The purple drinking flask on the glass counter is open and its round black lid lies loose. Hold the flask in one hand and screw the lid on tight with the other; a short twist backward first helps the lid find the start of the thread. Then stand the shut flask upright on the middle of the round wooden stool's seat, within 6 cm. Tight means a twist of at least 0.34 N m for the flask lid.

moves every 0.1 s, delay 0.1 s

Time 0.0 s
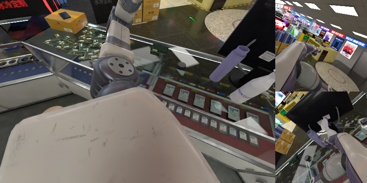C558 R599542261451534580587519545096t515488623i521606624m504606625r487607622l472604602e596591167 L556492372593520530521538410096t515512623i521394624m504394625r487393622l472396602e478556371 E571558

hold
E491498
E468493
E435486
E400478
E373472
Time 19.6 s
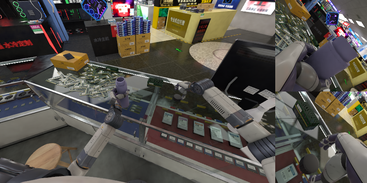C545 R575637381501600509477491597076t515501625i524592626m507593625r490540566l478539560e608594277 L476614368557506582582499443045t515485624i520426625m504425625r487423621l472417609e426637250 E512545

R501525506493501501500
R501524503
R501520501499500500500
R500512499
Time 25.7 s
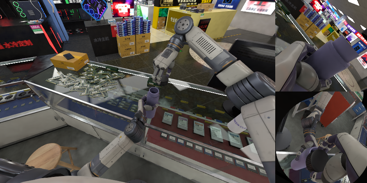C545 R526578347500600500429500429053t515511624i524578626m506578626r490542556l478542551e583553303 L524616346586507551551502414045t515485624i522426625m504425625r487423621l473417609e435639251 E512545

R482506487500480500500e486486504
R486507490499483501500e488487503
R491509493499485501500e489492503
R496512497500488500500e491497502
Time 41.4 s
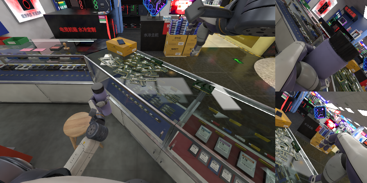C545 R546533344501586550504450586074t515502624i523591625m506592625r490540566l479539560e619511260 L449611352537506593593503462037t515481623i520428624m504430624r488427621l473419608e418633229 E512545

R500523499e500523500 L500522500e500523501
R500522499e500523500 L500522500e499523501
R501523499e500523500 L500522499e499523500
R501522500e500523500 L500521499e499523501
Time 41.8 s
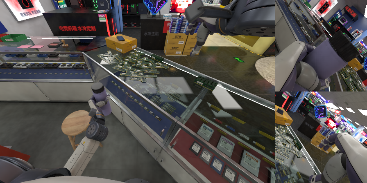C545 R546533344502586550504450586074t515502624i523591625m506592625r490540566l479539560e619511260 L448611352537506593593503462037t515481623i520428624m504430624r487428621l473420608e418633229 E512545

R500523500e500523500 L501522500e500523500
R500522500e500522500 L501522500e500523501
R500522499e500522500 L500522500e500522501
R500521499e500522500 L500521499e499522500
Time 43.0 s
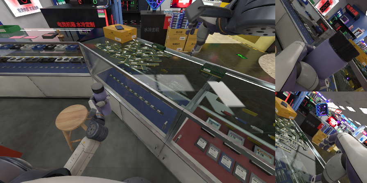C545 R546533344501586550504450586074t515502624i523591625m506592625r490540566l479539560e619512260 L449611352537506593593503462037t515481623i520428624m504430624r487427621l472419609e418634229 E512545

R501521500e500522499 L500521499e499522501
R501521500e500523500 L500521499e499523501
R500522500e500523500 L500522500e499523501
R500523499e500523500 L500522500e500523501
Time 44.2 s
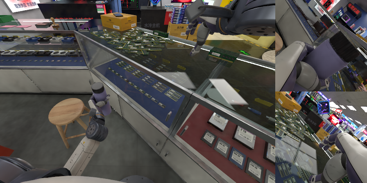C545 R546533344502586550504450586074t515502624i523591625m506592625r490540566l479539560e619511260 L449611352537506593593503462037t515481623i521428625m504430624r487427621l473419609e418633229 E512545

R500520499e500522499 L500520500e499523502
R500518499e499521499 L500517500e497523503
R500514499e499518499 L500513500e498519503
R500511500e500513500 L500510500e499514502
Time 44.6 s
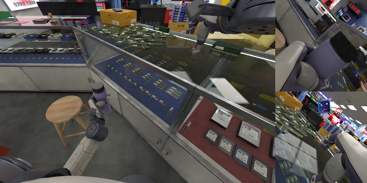C545 R546532344502586550504450586074t515502624i523591625m506592625r490540566l479539560e618511260 L449610352537506593593503462037t515482623i522428625m504430624r487427621l473419608e417634230 E512545

R500506500e500507500 L500506500e499507500
R501503500 Le499503500
hold
hold
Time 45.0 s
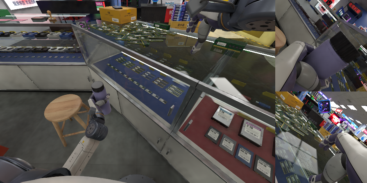C545 R546531344502586550504450586074t515502624i523591625m506592625r490540566l479539560e618511260 L449609352537506593593503462037t515482623i522428625m504430624r487427621l473419608e417633230 E512545

Lt504467492i499518496l500504500
hold
hold
L489501503500499500500
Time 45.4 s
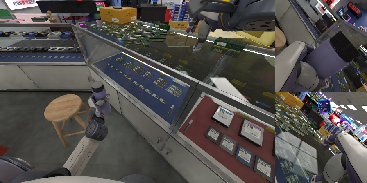C545 R546531344502586550504450586074t515502624i523591625m506592625r490540566l479539560e618511260 L449609352537506593593503462037t515481623i521428625m504430624r487427621l473419608e417633230 E512545

L477502507500497500500
L465503512499495500500e485495505
L459503514499494500500e482494507
L453503516499494499500e481493508
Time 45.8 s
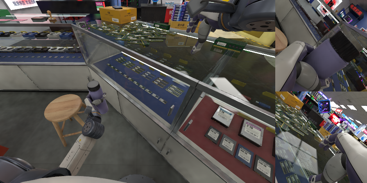C545 R546531344501586550504450586074t515502624i523591625m506592625r490540566l479539560e618511260 L438610356533507594594503467037t516481623i521428625m504430624r487427621l473419608e412632232 E512545

L449504517500493499500e491498506
L447503518500493499500e497500506
L447504518499493500500e497500508
L447505518499494500500e500501510
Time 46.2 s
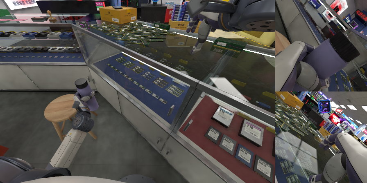C545 R546531344501586550504450586074t515502624i523591625m506592625r490540566l479539560e619511260 L420611362526506596596502474037t516481623i521428625m504430624r487427621l473419608e410631233 E512545

L447506518499494500500e497500512
L447507518500495500500
L447507518500495500500e495499516
L447508518499496500500e494499517
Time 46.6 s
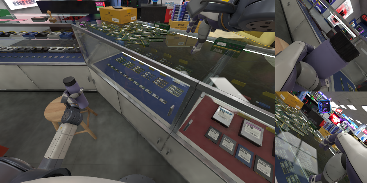C545 R546531344501586550504450586074t515502624i523591625m506592625r490540566l479539560e618511260 L399614369519506598598502481037t516481623i521428625m504430624r487427621l473419608e408631238 E512545

L448508518499497499500e490496518
L447509518499497500500e490495520
L447510518
L449513517500498500500
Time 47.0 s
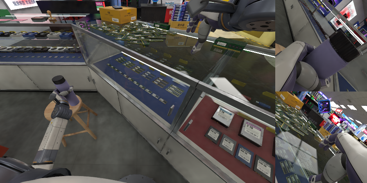C545 R546531344502586550504450586074t515502624i523591625m506592625r490540566l479539560e619511260 L377617376515506599599501485037t516481623i521428625m504430624r487427621l473419608e405629245 E512545

L449514517500498500500t502468492l500504501
L449518517
L451520517
L457524515499499500500
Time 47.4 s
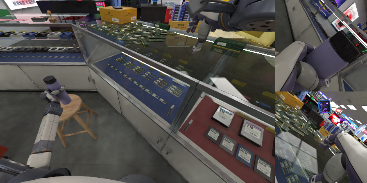C545 R546531344502586550504450586074t515502624i523591625m506592625r490540566l479539560e619511260 L356623383513506599599501487037t515481623i521428625m504430624r487427621l472419609e402627256 E512545

L463524513499498500500l500503500
R500500499 L471526510
L477526509
L483524507
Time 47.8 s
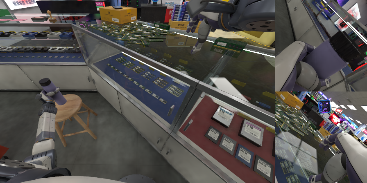C545 R546531344502586550504450586074t515502624i523591625m506592625r490540566l479539560e619511260 L341633388511506599599501488037t515481623i521428625m504430624r487427621l472419609e404624270 E512545

L487520505
L493516503
L498513501
L500511500e505497511
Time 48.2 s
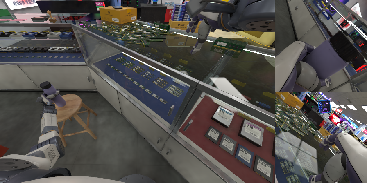C545 R546531344502586550504450586074t515502624i523591625m506592625r490540566l479539560e618510260 L335642390511506599599501489037t515481623i521428625m504430624r487427621l472419609e406621280 E512545

L501510500
L501507500
L501506500
L500504500
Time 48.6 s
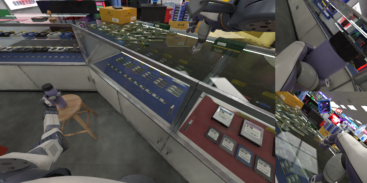C545 R546531344502586550504450586074t515502624i523591625m506592625r490540566l479539560e618511260 L335646390511507599599501489037t515481623i521428625m504430624r487427621l472419609e408620284 E512545

L500503500
hold
L500502500
hold
hold
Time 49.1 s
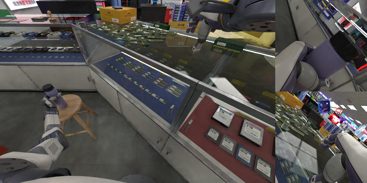C545 R546531344501586550504450586074t515502624i523591625m506592625r490540566l479539560e618511260 L335647391511507599599501489037t516481623i521428625m504430624r487427621l472419609e407619285 E512545

L500503500t501475495i500514497m500505498r500503500l501503500
Lt500492499i500505499m500502499r500501500l500501500
Lt500501500i500499500m500499500r500499500l500499500
Lt500503500i500497500m500497500r500497500l500498500
Lt500504500i500495500m500495500r500495500l500498500
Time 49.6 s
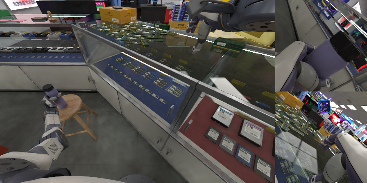C545 R546531344501586550504450586074t515502624i523591625m506592625r490540566l479539560e618511260 L335647391511507599599501489041t516484623i521427625m504429624r487427621l473418609e407619286 E512545

Lt499516501i500481501m500480501r500484501l500489499
Lt499527499i499477501m500477502r500478501l500484497
Lt499522499i499484500m500478500r500480500l500488497
Lt499508500i500491499r500488499l500494498
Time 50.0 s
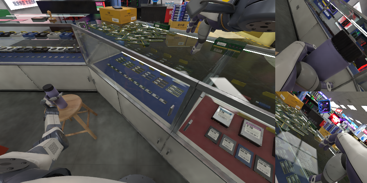C545 R546531344502586550504450586074t515502624i523591625m506592625r490540566l479539560e618511260 L335648391511507599599501489074t516500624i521409626m504412626r487411622l473407607e407619285 E512545

Lt500498501m500494499l499496498
L499499498t500496501l499497499
L498499490
L497499480
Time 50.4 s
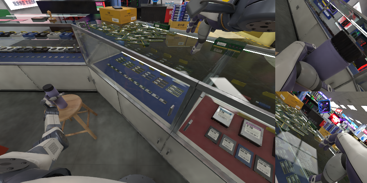C545 R546531344501586550504450586074t515502624i523591625m506592625r490540566l479539560e618511260 L335648390511507599599501489092t515507624i521400625m504400625r487400621l472399604e407620284 E512545

R500500500 L497499470
L496497463
L495492460
L495487460
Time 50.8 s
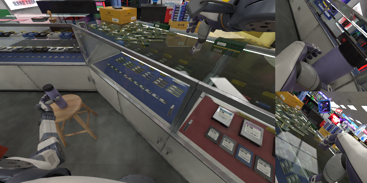C545 R546531344501586550504450586074t515502624i523591625m506592625r490540566l479539560e618511260 L334647378511507599599501489092t515507624i521400625m504400625r487400621l472400605e406627267 E512545

L496483464
L496480470
L496480475
L497482479
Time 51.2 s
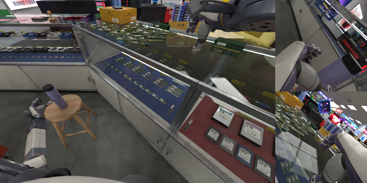C545 R546531344501586550504450586074t515502624i523591625m506592625r490540566l479539560e618511260 L332640364511507599599501489092t515507624i521400625m504400625r487400621l472400605e401627249 E512545

L499486482
L499488486
L499493492
hold
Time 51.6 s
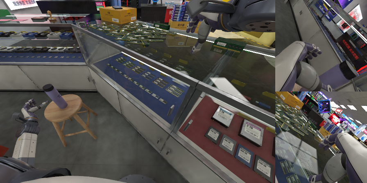C545 R546531344501586550504450586074t515502624i523591625m506592625r490540566l479539560e618511260 L331635357511507599599501489092t515507624i521400625m504400625r487400621l472400605e398625241 E512545

hold
hold
hold
hold
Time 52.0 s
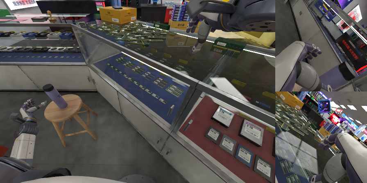C545 R546531344502586550504450586074t515502624i523591625m506592625r490540566l479539560e618511260 L331634357511507599599501489092t515507624i521400625m504400625r487400621l472400605e398625241 E512545

hold
hold
hold
hold
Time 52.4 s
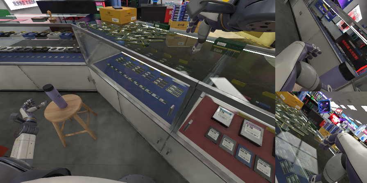C545 R546531344502586550504450586074t515502624i523591625m506592625r490540566l479539560e618511260 L331634357511507599599501489092t515507624i521400625m504400625r487400621l472400605e398625241 E512545

done
